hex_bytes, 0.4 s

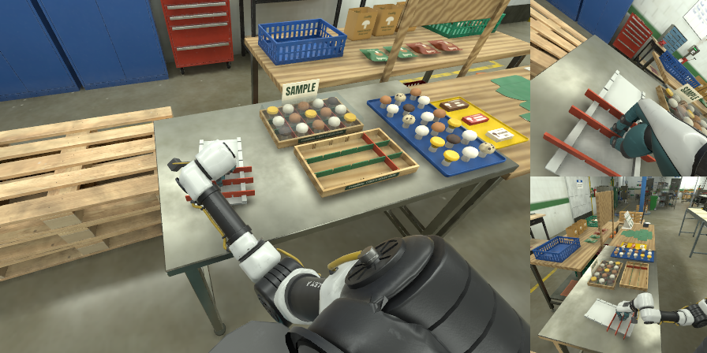R -130 592 533, 0 100 3, -12 -3 99, 0, tips 15 37 125, 24 51 126, 6 52 125, -10 40 64, -22 39 58. Base. Head -43 46. Camera 1471, 1 73 68, 100 -2 0

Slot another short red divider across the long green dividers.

7FF7FC75A802810802FFF7FD7E780B80380F7FF80080080080180C7E680980D7F0800800800800800
